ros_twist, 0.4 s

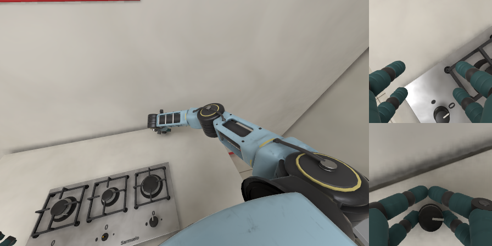R 652 -177 43, 45 -31 -84, -57 -82 0, 0, tips 19 -10 127, 19 5 125, -19 20 131, -19 -20 131. L 360 488 135, 38 32 -87, 64 -77 0, 58, tips 19 37 131, 19 -37 131, -19 -37 131, -19 37 131. Base. Camera 123 -36 669, 59 -33 -74, -48 -87 0

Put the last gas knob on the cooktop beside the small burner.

right_twist: {linear: {x: -0.147, y: 0.163, z: 0.089}, angular: {x: 0.01, y: 0.00, z: 0.76}}
right_gripper: {position: 0.000}
right_thumb: {thumb_x: 0.000, thumb_y: -0.002, thumb_z: 0.000}
right_index: {index_x: 0.000, index_y: 0.000, index_z: 0.000}
right_middle: {middle_x: 0.000, middle_y: 0.000, middle_z: 0.000}
right_ring: {ring_x: 0.000, ring_y: 0.000, ring_z: 0.000}
left_twist: {linear: {x: 0.000, y: 0.000, z: 0.000}, angular: {x: 0.00, y: 0.00, z: 0.00}}
left_gripper: {position: 0.058}
left_thumb: {thumb_x: 0.000, thumb_y: 0.000, thumb_z: 0.000}
left_index: {index_x: 0.000, index_y: 0.000, index_z: 0.000}
left_middle: {middle_x: 0.000, middle_y: 0.000, middle_z: 0.000}
left_ring: {ring_x: 0.000, ring_y: 0.000, ring_z: 0.000}
cmd_vel: {linear: {x: 0.000, y: 0.000}, angular: {z: 0.000}}
